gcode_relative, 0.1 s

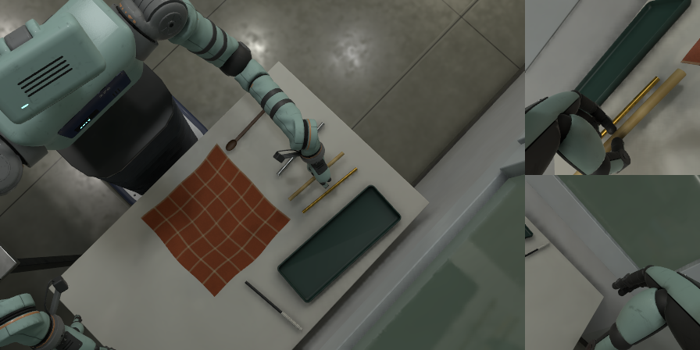R 472 -323 409, 0 0 -100, 100 0 0, 81, tips 13 -10 103, 18 89 104, 3 90 105. L 564 277 38, 0 0 -100, -99 11 0, 2, tips 15 -28 90, 15 -48 91, 5 -38 54. Base. Camera 580 39 1451, -9 9 -99, 72 70 0

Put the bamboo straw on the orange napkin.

T2 G91 G1 X-2.8 Y-11.0 Z8.1 A0.0 B0.0 C0.3 S0.0
